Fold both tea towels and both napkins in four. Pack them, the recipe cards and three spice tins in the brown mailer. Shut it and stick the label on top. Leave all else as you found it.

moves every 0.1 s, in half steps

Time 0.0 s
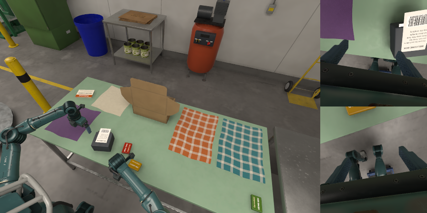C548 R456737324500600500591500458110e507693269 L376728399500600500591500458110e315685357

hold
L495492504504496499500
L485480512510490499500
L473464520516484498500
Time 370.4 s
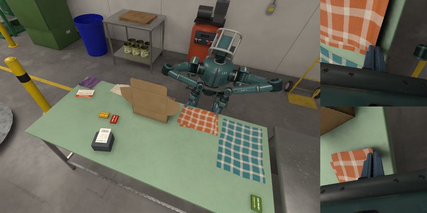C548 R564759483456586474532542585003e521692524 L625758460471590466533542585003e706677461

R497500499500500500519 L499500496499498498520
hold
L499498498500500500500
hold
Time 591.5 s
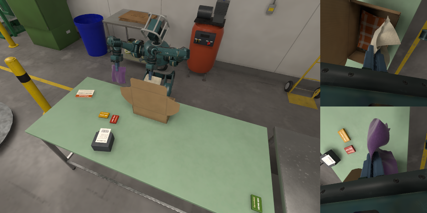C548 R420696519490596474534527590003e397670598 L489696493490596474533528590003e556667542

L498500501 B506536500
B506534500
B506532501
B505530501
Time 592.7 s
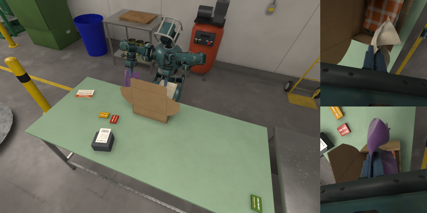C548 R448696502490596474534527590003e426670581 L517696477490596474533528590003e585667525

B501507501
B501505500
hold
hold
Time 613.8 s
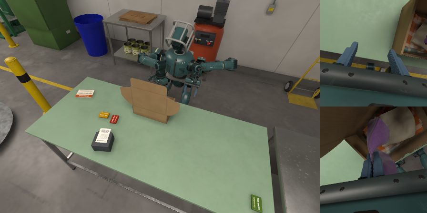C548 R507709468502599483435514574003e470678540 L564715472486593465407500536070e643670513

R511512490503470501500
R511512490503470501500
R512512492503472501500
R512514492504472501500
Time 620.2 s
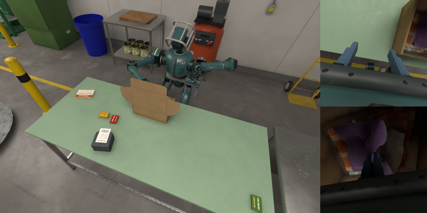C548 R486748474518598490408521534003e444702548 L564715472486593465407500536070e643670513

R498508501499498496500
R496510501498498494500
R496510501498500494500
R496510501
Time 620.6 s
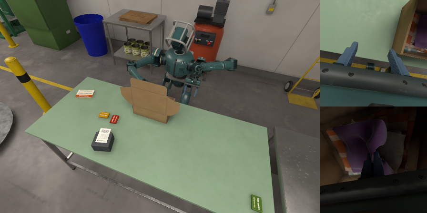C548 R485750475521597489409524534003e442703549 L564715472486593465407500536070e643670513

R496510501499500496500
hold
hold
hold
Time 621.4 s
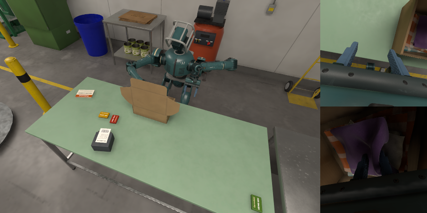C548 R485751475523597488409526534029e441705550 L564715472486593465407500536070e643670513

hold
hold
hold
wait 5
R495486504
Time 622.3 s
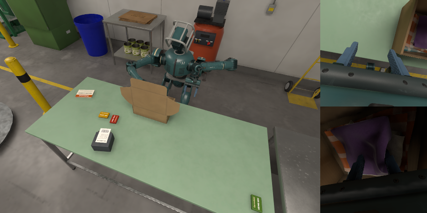C548 R485751475523597488409526534044e441705550 L564715472486593465407500536070e643670513

R489470506
R487450505499500503500
R489438504498500507500
R494432506500500511500e511450500
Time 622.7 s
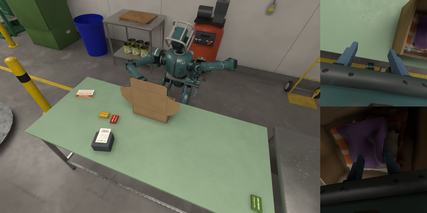C548 R482742476521597487409524533044e441700551 L564715472486593465407500536070e643670513

R496430508501502515540e515452499
R500430511500502517540e516452498
R501434515498502520540
R503436520496502525540
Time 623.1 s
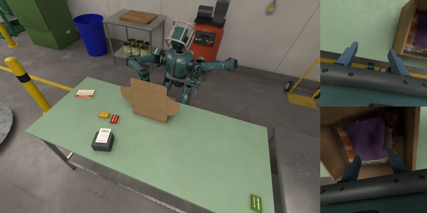C548 R482728478509599487407514534066e444690551 L564715471486593465407500536070e643670513

R507442525496502525540
R508454523497502520535
R504470518498502513500
R501486510
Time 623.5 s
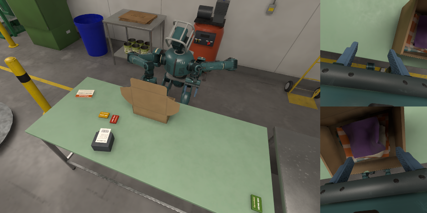C548 R483718482495599484407501536102e446683553 L564715472486593465407500536070e643670513

R501496502501500502500
R500500500
hold
hold
B501497500
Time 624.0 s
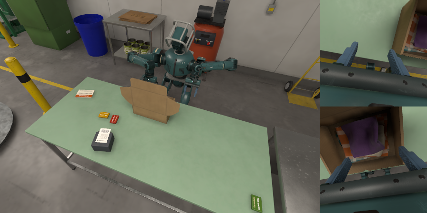C548 R483717483494599484407500536110e447682553 L564715472486593465407500536070e643670513

B502492500
B503487500
B504482500
B506477500
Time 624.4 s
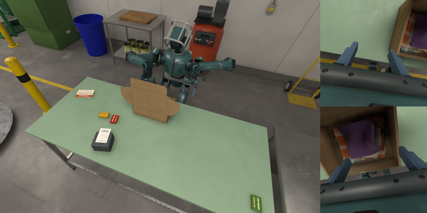C548 R479717483494599484407500536110e442682553 L559715472486593465407500536070e638670514

B508473500
B509469500
B509466500
B509464500
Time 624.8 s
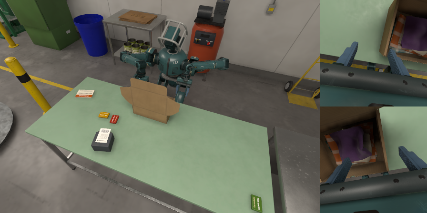C548 R466717484494599484407500536110e429682554 L546715473486593465407500536070e625670515

B510463500
B510462500
B510461500
B510462500
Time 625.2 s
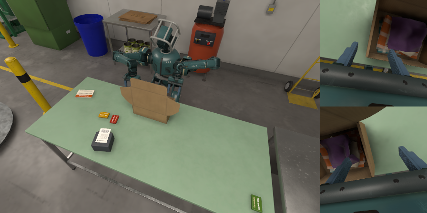C548 R449717486494599484407500536110e413682556 L530715475486593465407500536070e609670516

B510464500
B509467500
B508470500
B507473500
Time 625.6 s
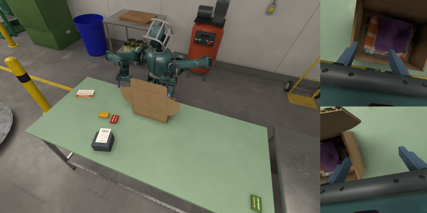C548 R435717488494599484407500536110e398682558 L515715477487593465407500536070e594670518

B506477500
B505482500
B504487500
B502493500
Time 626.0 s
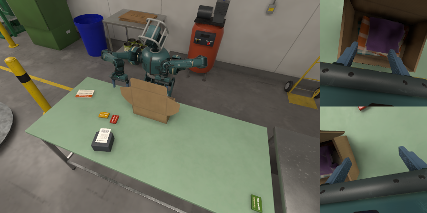C548 R427717489494599484407500536110e390682558 L507715477487593465407500536070e586670519

hold
hold
hold
hold
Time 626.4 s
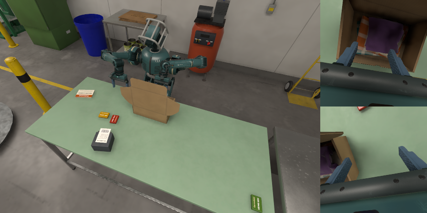C548 R426717489494599484407500536110e389682558 L507715477486593465407500536070e585670519

R481500511499508498500 L523500505
R459502523501518497500 L548500511
R436502535501528496500 L574498517
R422506542500532494500 L590498519
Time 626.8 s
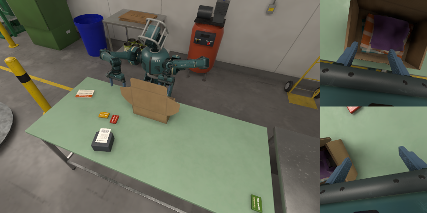C548 R419717493494599485411502546110e384683563 L515715479486593465407500536070e593675522

R412508546500536494500 L592498521
R412508544502536493500 L586498523
R412510544502536493500 L578500523499498498500
R413512543502536495500 L570500524
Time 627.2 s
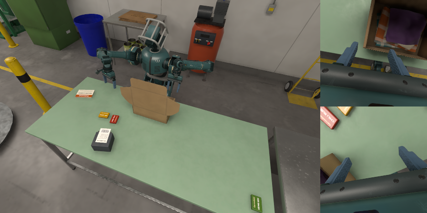C548 R400719502495599486426506567110e374687575 L533714484486593465407499536070e607688530

R412514539503534497500 L561500523
R413514535505532496500e476510547 L557500524
R410518534504534494500 L554502526
R409520530504534494500 L551502524
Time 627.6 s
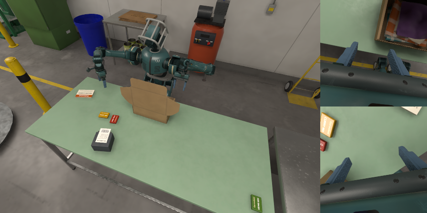C548 R382722510496599490445506583110e368690585 L546715490486593465406500535070e613699536

R406524527505532496500 L550502523
R405526525505532496500 L548502521
R406526522505532496500 L544504523
R405530519505532496500 L540504524
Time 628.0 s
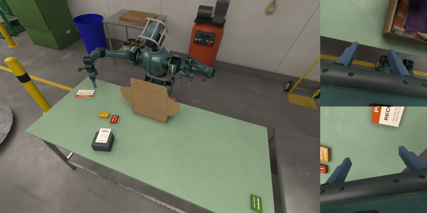C548 R362727515497600495466504594110e365694590 L555715494486593465407500535070e617709540

R403532515503532497500e497510503 L538504523e510532522
R405534512503532497500e500506494 L531506521e509526525
R410530510504530499500 L524506521
R419530505504528499500 L519504519
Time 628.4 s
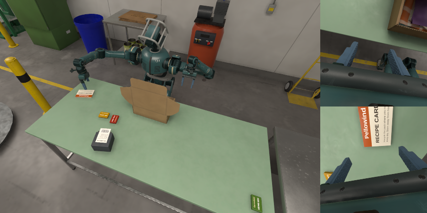C548 R343734518499600498488501599110e365696589 L562716499486593465406500535070e618715545

R437524503502522499500 L514504514
R456518501502514499500 L508504510
R475510500500508500500 L504502505
hold
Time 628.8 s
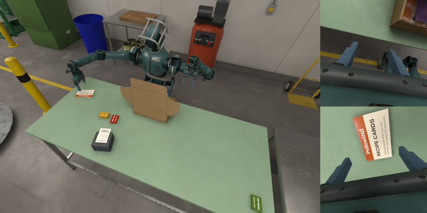C548 R333738519500600500500500600110e367697585 L564717502487593465406500535070e619718547

hold
hold
hold
hold
R502500499
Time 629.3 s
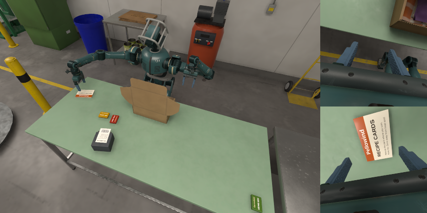C548 R332738519500600500501500600110e366697585 L564717501487593465406500535070e619718547

hold
hold
hold
R500512500
R498528501
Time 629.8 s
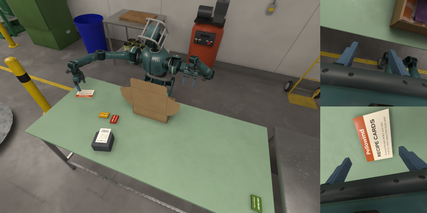C548 R333740519500600500500500600110e366697585 L564717501487593465406500535070e619718547

R497546503
R496554506
R496558506500502500500
R495556504
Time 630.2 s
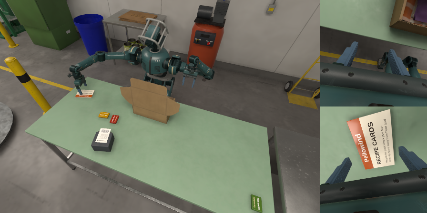C548 R332751520500600500501500600110e365702587 L564717501487593465406500535070e619718547

R497546503
R497530503
R499514503
hold
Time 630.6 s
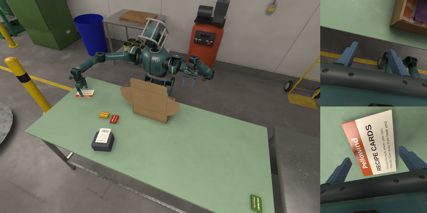C548 R331756520500600500501500600110e364704588 L564717501487593465406500535070e619718547

hold
R500500500
hold
R500506500
R500510500
R500512500
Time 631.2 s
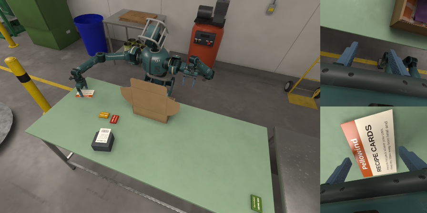C548 R331758520500600500501500600110e364705588 L564717501487593465406500535070e619718547

R500512500
R500512500
R500512500
R500512500
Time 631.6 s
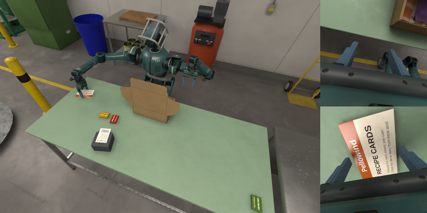C548 R331760520500600500501500600110e364706589 L564717501487593465406500535070e619718547

R500510500
R500508500
R500506500
R500504500
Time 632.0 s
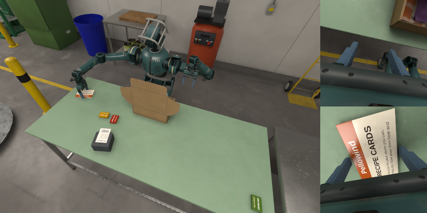C548 R331762520500600500501500600110e364707589 L564717501487593465406500535070e619718547

R500502500
hold
hold
R500500500500500500460
R500500500500500500460
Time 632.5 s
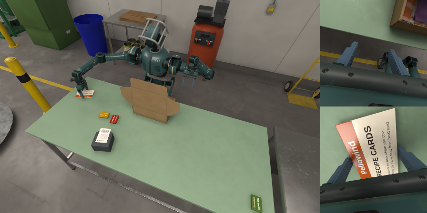C548 R331762520500600500501500600101e364707589 L564717501487593465406500535070e619718547

R500500500500500500460
R500500500500500500490
R500500500500500500490
R500500500500500500490
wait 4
R500478500
R504456499
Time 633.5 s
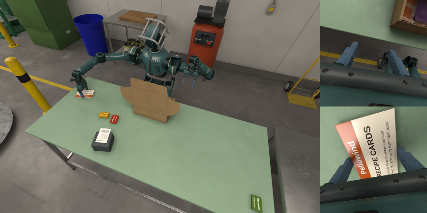C548 R331761520500600500501500600099e364706589 L564717501487593465406500535070e619718547

R512434498500502500500
R525428498502504499500
R543426495502506499500
R561430493500506500500
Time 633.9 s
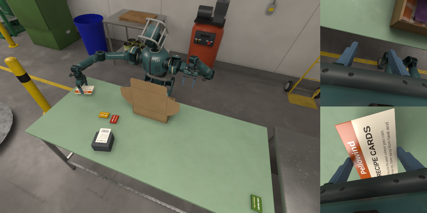C548 R336747520500600500504500600099e364701589 L564717501487593465406500535070e619718547

R578436492500508500500e502472512
R588442490500508500500e503470503
R593450488501506497500
R595458488501506497500
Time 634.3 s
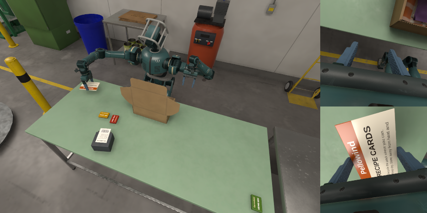C548 R353734517499600500509500600099e365696590 L564717501487593465406500535070e619718547

R592470489501508497500
R587478488500508500500
R586482491500506500500
R588482492500506500500
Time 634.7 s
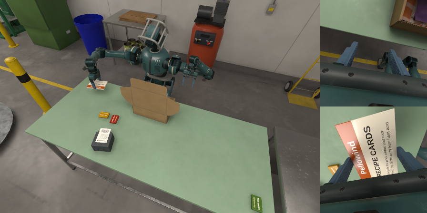C548 R372729515499600500514500599099e366693588 L564717501487593465406500535070e619718547

R591484493501506497500
R593486493501506497500
R595486492502506499500e518476473
R597488491500506500500
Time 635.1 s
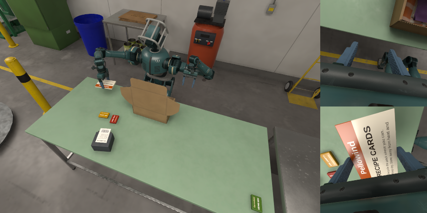C548 R391726513500600500519500598099e369690583 L564717501487593465406500535070e619718547

R596488490500508500500
R595490488500508500500
R594492484500506500500
R593494482500506500500
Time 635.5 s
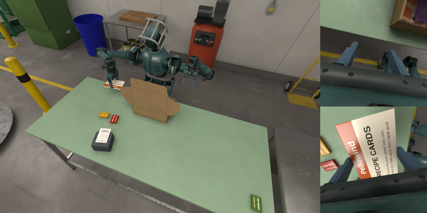C548 R411724511499600500524500597099e375686575 L564717501487593465406500535070e619718547

R590494479499506498500
R588496473499506498500
R586496468500506500500
R585498464500506500500e557480446
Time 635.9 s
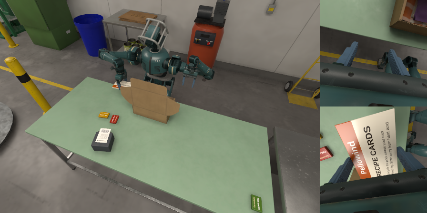C548 R430723506500600500528500596099e384683564 L564717501487593465406500535070e619718547

R582500461500504500500e561482449
R582500461500504500500
R583502458
R583502458498504501500
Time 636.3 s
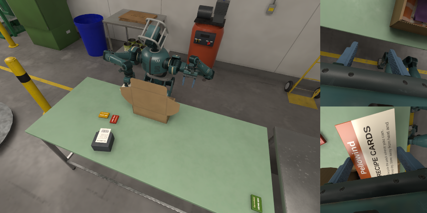C548 R447723498500600501531499595099e398680553 L564717501487593465406500535070e619718547

R583502458
R580502457499504498500
R581504454
R581504454497502499500
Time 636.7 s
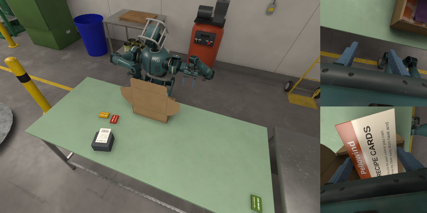C548 R464724489500600501534499594099e415681544 L564717501487593465406500535070e619718547

R576506458498502501500
R567506462498504501500
R552504467
R536502475
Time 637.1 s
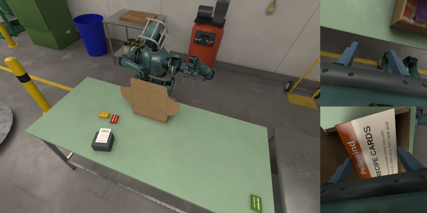C548 R479725481500600500536500593099e433683539 L564717501487593465406500535070e619718547

R519502487
hold
hold
hold
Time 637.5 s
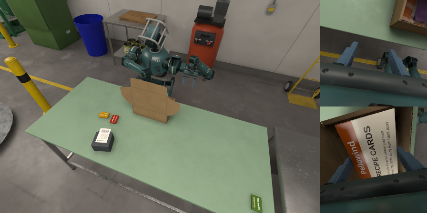C548 R481726479500600500536500593099e436684539 L564717501487593465406500535070e619718547

B500503500
B500509500
B500518500
B500524499
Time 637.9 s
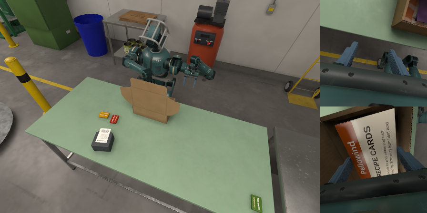C548 R484726478500600500536500593099e439684538 L567717500487593465406500535070e622718545

B500527499
B500525499
B500519500
B500509500
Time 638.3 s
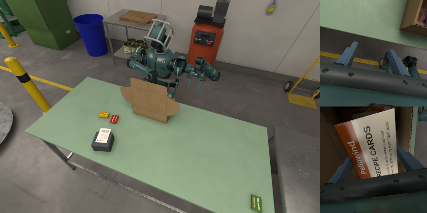C548 R494726475500600500536500593099e449684534 L577717496486593465407500536070e631718542

hold
hold
hold
hold
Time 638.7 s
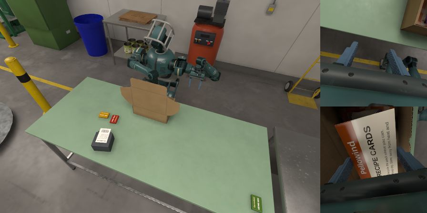C548 R494726474500600500536500593099e449684534 L577717496487593465407500536070e632718541

hold
R499510496
R499524492
R498540488
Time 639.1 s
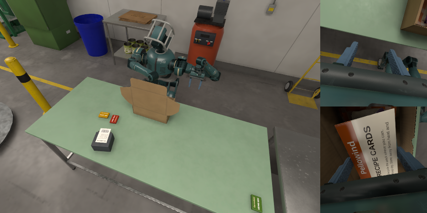C548 R494729473500600500536500593099e449685533 L577717496487593465407500536070e632718541

R498550488
R499554490
R497554492
R495554498
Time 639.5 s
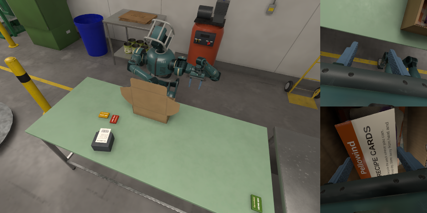C548 R493740472500600500536500593099e448690532 L577717496487593465407500536070e632718541

R492550501
R489540504
R489524504
R493512505
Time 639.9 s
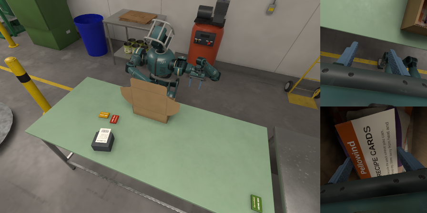C548 R491748472500600500536500593099e444694531 L577717496487593465407500536070e632718541

hold
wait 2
R500500500
R498504501
R496508501
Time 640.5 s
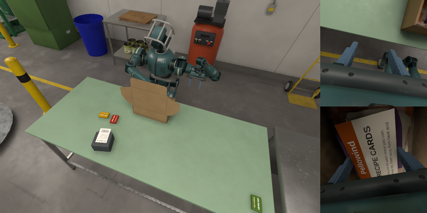C548 R491749472500600500536500593099e443694531 L577717496487593465407500536070e632718541

R496510501
R496512501
R496512501
R496512501
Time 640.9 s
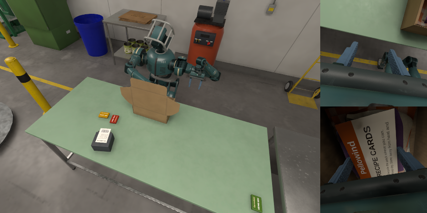C548 R490751473500600500536500593099e442695531 L577717496487593465407500536070e632718541

R496512501
R498512501
R498512501
R500512500
